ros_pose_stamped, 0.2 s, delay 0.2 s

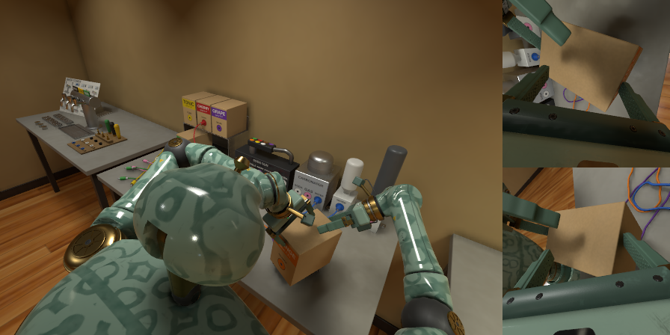R 591 -50 218, -33 72 -61, 91 6 -42, 110. L 517 13 224, 52 -20 -83, -78 30 -56, 110. Base. Camera 6 -177 732, 70 49 -51, 60 -80 4
right_pose: {position: {x: 0.5912, y: -0.0502, z: 0.2183}, orientation: {x: -0.672, y: -0.595, z: -0.127, w: 0.423}}
right_gripper: {position: 0.1100}
left_pose: {position: {x: 0.5169, y: 0.0135, z: 0.2243}, orientation: {x: -0.542, y: 0.789, z: -0.240, w: 0.164}}
left_gripper: {position: 0.1100}
base: {forward: 0.0000, left: 0.0000, turn_left: 0.000}

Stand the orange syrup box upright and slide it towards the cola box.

right_pose: {position: {x: 0.5774, y: -0.0419, z: 0.2258}, orientation: {x: -0.646, y: -0.606, z: -0.121, w: 0.447}}
right_gripper: {position: 0.1082}
left_pose: {position: {x: 0.5273, y: 0.0115, z: 0.2344}, orientation: {x: -0.541, y: 0.776, z: -0.266, w: 0.186}}
left_gripper: {position: 0.1090}
base: {forward: 0.0033, left: 0.0083, turn_left: 0.034}
